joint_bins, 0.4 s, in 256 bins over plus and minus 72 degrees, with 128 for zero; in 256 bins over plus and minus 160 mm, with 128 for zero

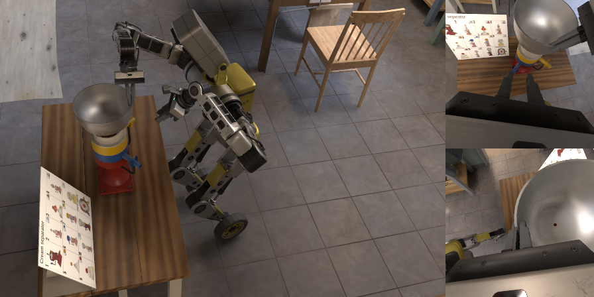R joints 109 38 -72 107 -69 76 2, 400 -20 461, 20 56 -80, 96 -28 4, 4. L joints 135 59 -82 125 -68 79 39, 350 133 506, 54 -40 -74, -59 -81 1, 28. Torso joints 307. Base. Camera 802 1161 1643, -39 -53 -76, -86 50 9

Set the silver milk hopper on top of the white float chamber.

124 130 126 134 123 124 130 0 128 128 128 128 128 128 128 64 128 128 128 128
